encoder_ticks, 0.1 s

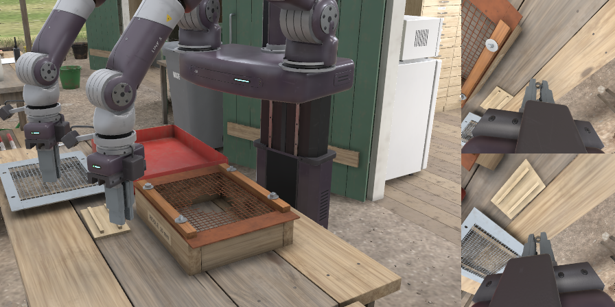R joints -11 62 10 66 0 42 -122, 562 -91 136, 1 0 -100, 73 68 1, 12. L joints -2 56 20 63 0 40 109, 559 172 135, 1 0 -100, 96 28 1, 12. Torso joints 882. Base. Camera 965 859 532, -66 -67 -34, -71 70 0
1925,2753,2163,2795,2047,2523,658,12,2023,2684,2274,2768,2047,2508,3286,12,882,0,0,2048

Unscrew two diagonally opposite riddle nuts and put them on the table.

1924,2778,2164,2778,2047,2514,659,0,2023,2711,2274,2751,2047,2499,3285,0,882,0,0,2048
